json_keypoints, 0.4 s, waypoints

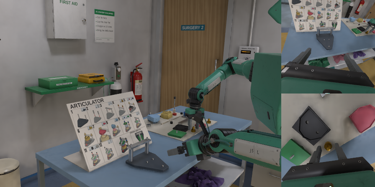R 367 -420 32, 0 0 -100, -84 -54 0, 45. L 466 192 156, 50 -71 -50, -82 -57 -1, 110. Base. Camera 538 1056 540, 10 -97 -21, -99 -11 3
{"right": {"points": [366.7, -419.8, 152.5, 394.7, -402.6, 32.5, 339.7, -437.7, 32.4]}, "left": {"points": [405.7, 277.0, 215.5, 412.7, 154.8, 155.2, 519.2, 229.3, 156.5]}, "base": [0.0, 0.0, 0.000]}

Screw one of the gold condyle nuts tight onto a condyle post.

{"right": {"points": [366.3, -420.1, 139.3, 394.6, -402.9, 19.5, 339.6, -438.0, 19.2]}, "left": {"points": [405.3, 277.1, 215.6, 412.2, 154.8, 155.4, 518.7, 229.4, 156.6]}, "base": [0.0, -0.1, 0.000]}
